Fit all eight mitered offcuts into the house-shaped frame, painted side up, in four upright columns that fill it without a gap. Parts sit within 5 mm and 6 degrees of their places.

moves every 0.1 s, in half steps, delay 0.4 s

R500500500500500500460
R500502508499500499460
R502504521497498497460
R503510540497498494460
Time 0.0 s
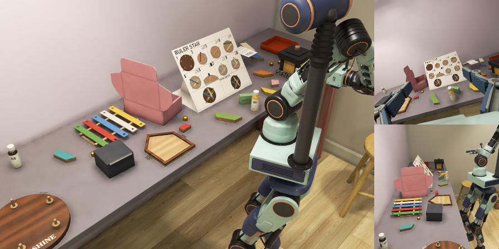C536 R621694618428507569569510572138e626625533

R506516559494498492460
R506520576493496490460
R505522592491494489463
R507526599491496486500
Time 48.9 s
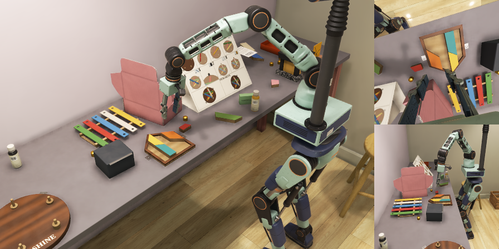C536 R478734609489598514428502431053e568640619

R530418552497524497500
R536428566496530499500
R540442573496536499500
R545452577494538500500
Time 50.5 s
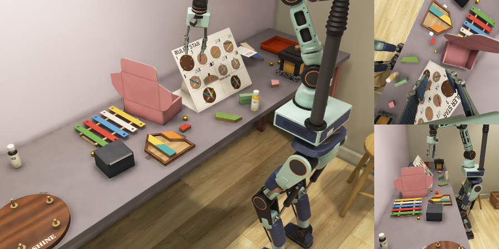C536 R510689661489599508401488510057e602618631

R545500572497534509500
R545502572497536509500
R546502573497536509500
R543506573497536509500
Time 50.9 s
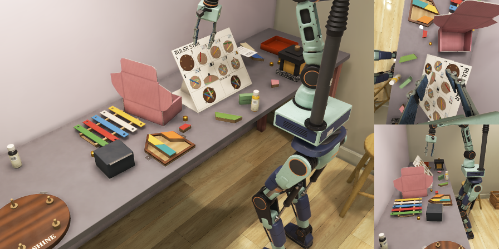C536 R518688675484598508407482533057e608616631

R543506573496534507500
R546508573496536507500
R545510575496536507500
R543510573496534507500
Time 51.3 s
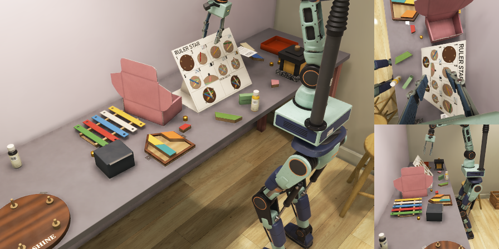C536 R530689692479597511423477560057e615615632

R545514575494536506500
R545516575494536506500
R545516575494536506500
R545516575494536506500
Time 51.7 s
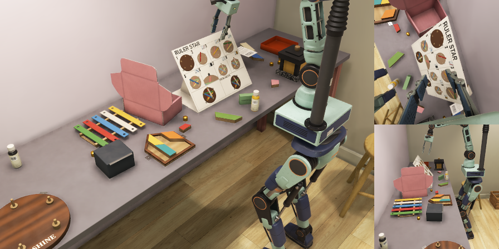C536 R540691708477596513443476579057e616615635

R545520575493536504500
R545522575493534504500
R547524577493534504500
R546524576492536506500
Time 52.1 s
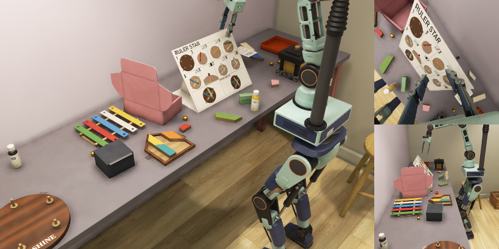C536 R550694724477596515468478592057e614616640

R546528576492536506500
R545530577493536507500
R547532577494536506500
R547532577494536506500
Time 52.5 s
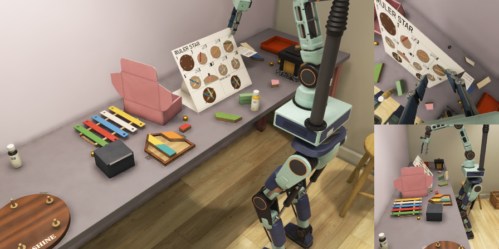C536 R560699740477596515495484599057e610620650

R547536577493536507500
R546540576493534507500
R546542576494536506500
R547544577497536506500e508540558
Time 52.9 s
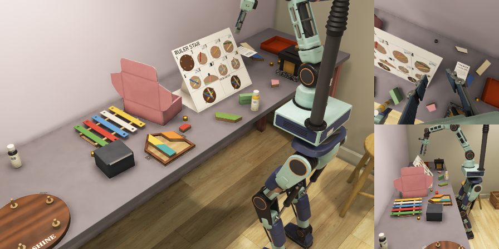C536 R570706757477596516522490597057e608626662

R546548576497536506500
R547552577497536506500
R546558576500536506500
R545562575501536504500
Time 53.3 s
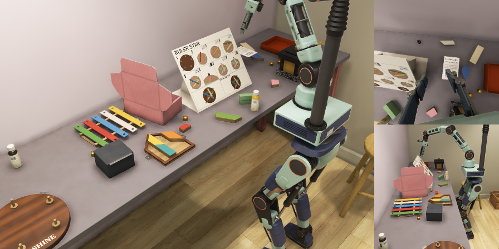C536 R579714772477596516545496589057e607633672

R545566572501536504500
R542572569504534504500
R537578562504532504500
R533580555504528501500
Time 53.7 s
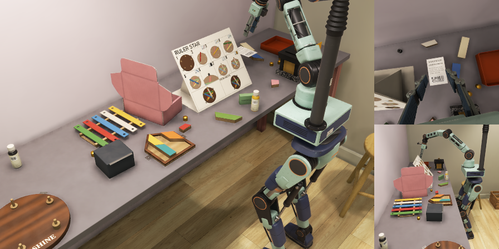C536 R590726788478595521567499574057e609644685

R524578544504520501500
R516568530504514501500
R509552514503508500500
R503536506
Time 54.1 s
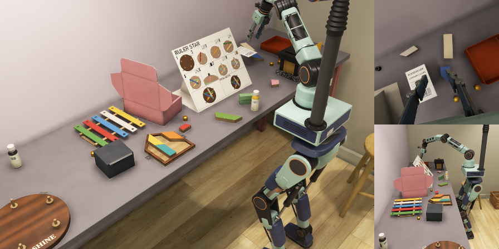C536 R599745804483595527585500553057e611662698

R500520503
R500512500
R500504500500502500500
R499502499
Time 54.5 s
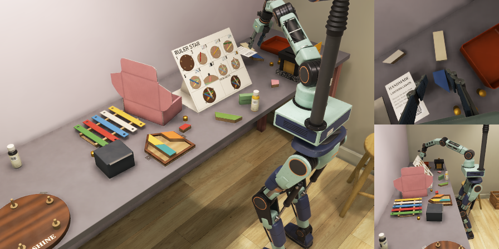C536 R601757808484594530588500547057e612670701

hold
hold
hold
R501510501
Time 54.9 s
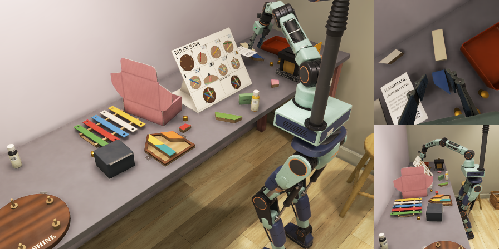C536 R601758808484594530589500546057e611670701

R503520503
R504532504
R503538503
R503538500
R501528501
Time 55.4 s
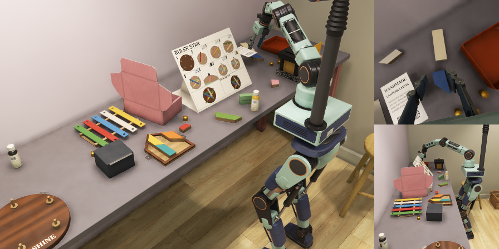C536 R601759808484594530588500547057e611670702

R500518500
R500510500
R500504500
hold
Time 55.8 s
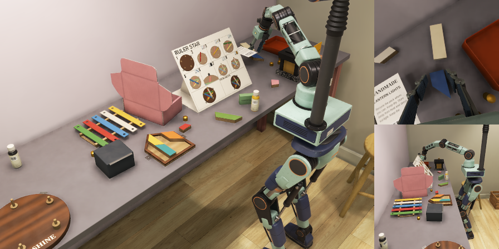C536 R602767809484594530588500547057e612675703

R500500500500500500460
R500498500500500500460
R500498500500500500460
R500500500500500500460
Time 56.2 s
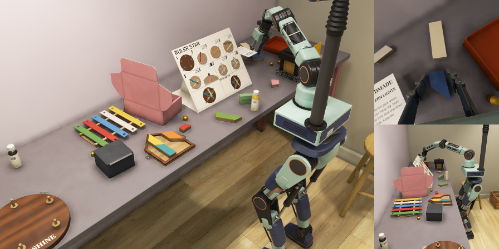C536 R602769809484594530588500547057e612676704

R500500500500500500490
R500500500500500500490
R500500500500500500490
hold
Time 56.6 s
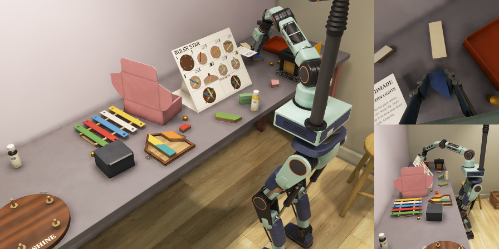C536 R602769808484594530588500547046e612676704

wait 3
R500486500
R499468499
R497446494500498500500
R496430487500496500500
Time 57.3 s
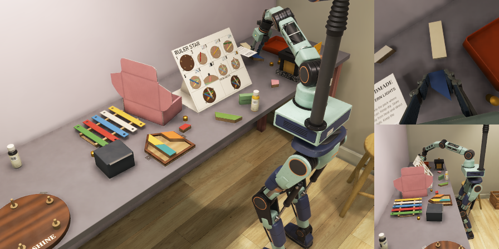C536 R602769808484594530588500547046e612676704

R488414475500488500500
R480408458499480499500
R471408444499474499500
R468416432499470499500
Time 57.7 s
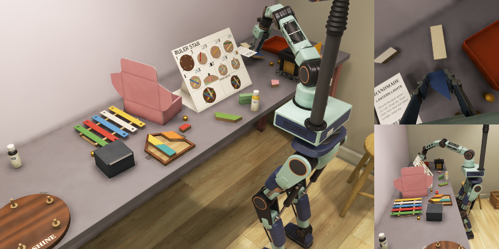C536 R602761808484594530588500547046e612669701

R465424427500466500500
R462430421500464500500
R460436418497462500500
R460440416497460500500
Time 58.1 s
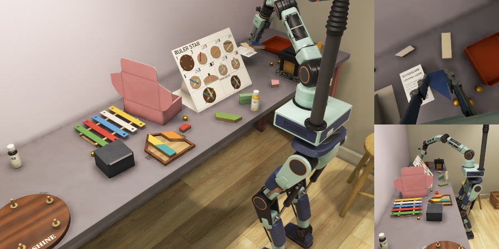C536 R598743800480594528581499558046e611656694

R460448418499462499500
R461454417499462499500
R458458417499460499500
R460460418499462499500
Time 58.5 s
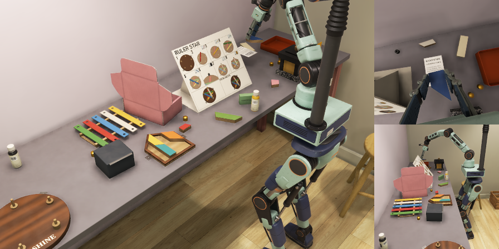C536 R590728783474594523563499577046e612640682

R461464420497462500500
R460468418499462501500
R460472418500462500500
R460472418499462499500
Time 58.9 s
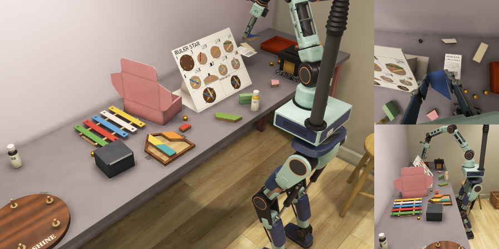C536 R580716763469594513535499594046e614628668

R458474417499460499500
R460478418499462499500
R460482418499462501500
R458484417499462501500
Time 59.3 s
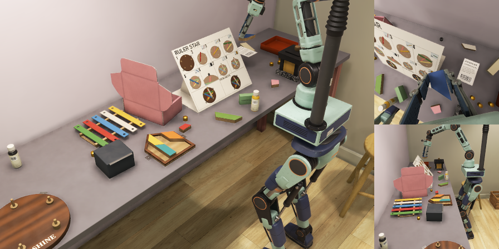C536 R573710748466594505511499599046e615623660

R460484418499462499500
R460486418499462499500
R457488418499462501500
R460490418500462500500
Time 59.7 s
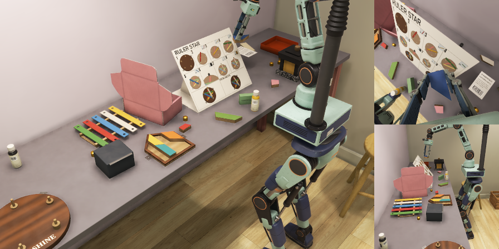C536 R562704727466594493478499598046e616619651

R458494417500462500500
R458494420500464500500
R458496417497462500500
R458498417497462500500
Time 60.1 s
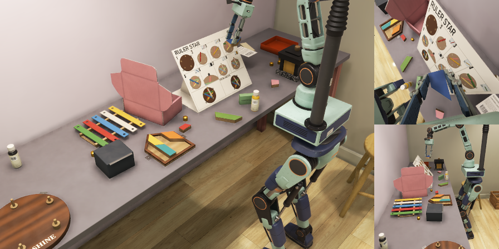C536 R554702712469594485455500589046e616617646

R458502420500462500500
R458504417500462500500
R458504414499462501500
R457506416499462501500
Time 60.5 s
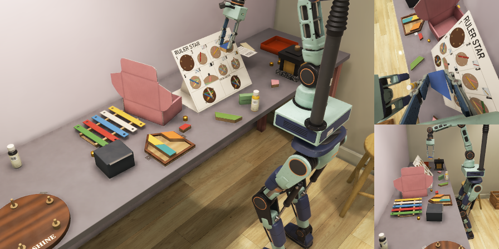C536 R545700694475594477431500572046e615616642

R458508417500462500500
R458512417500462500500
R457514416499464501500
R458516417499464501500
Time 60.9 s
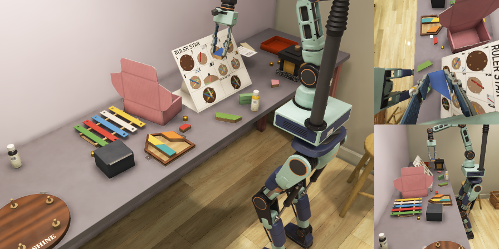C536 R534701674484594470411500546046e611617640

R458518417500462500500
R458520417500462500500
R457524416499464501500
R458528414499464501500
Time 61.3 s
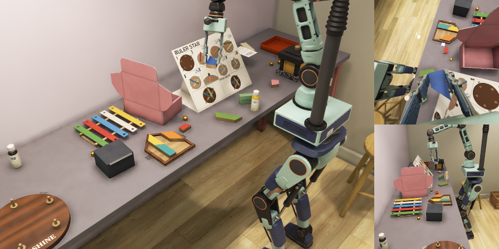C536 R525704655493594466402500520046e604619639

R458532414499464501500
R457536416500462503500
R458542417500462503500
R460546416499464501500
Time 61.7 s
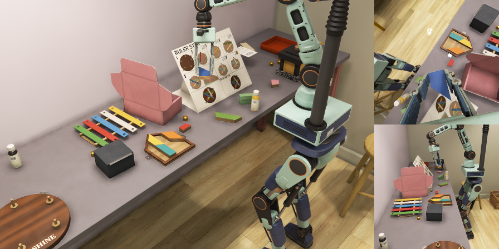C536 R515709637504594466400500491046e594623639

R458552417499466501500e431550488
R460560418499466501500e429556484
R464568425499468501500e433558477
R467576431500470503500e438560472
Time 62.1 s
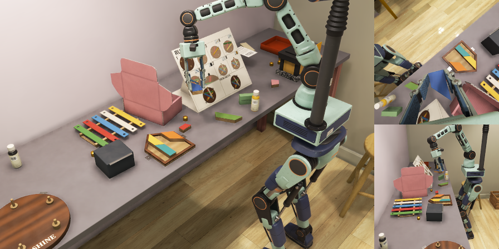C536 R506718619513594468407500462046e580631637

R473586442500476503500
R478592456500482503500
R487586476499490501500
R494576492
